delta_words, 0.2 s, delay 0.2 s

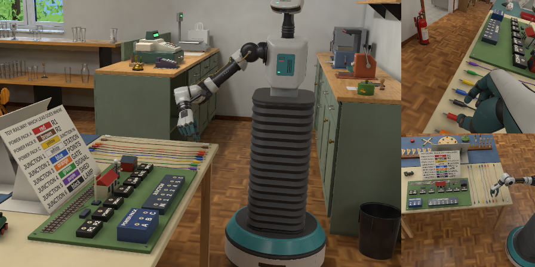R -3 577 2033, 41 91 -9, -20 0 -98, 10, tips 15 29 125, 15 65 125, 6 43 74, -10 40 67, -21 39 60. Base. Camera 1416, 1 26 96, 100 -2 0

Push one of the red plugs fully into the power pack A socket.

R right 16 down 50 near 3 tipaway 0t500500500i500501500m500500500r500500500l500500500 B500500500
